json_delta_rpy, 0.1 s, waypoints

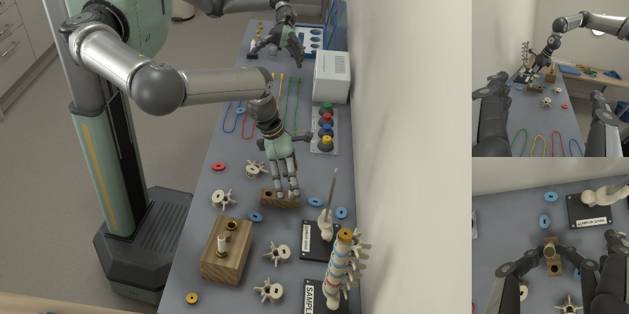R 602 -200 932, 42 2 -91, 6 -100 0, 12, tips 0 -17 144, 23 88 140, 0 13 146, -23 89 140. L 474 166 1084, 9 -99 -7, -99 -10 12, 126, tips 0 76 145, 23 -74 147, 0 -74 147, -23 -74 147. Camera 683 -1062 1781, -20 70 -68, 96 27 0

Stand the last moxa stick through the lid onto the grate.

{"right": {"position": {"x": 0.1, "y": 0.1, "z": 6.5}, "rotation": {"roll": 0.0, "pitch": 0.0, "yaw": -0.1}, "grip": 0.00, "thumb": {"thumb_x": 0.0, "thumb_y": 11.6, "thumb_z": -4.7}, "index": {"index_x": 0.0, "index_y": -5.3, "index_z": 3.1}, "middle": {"middle_x": 0.0, "middle_y": -18.9, "middle_z": -8.0}, "ring": {"ring_x": 0.0, "ring_y": -2.2, "ring_z": 1.3}}, "left": {"position": {"x": 0.3, "y": 0.4, "z": -0.3}, "rotation": {"roll": 0.0, "pitch": -0.1, "yaw": 0.0}}}
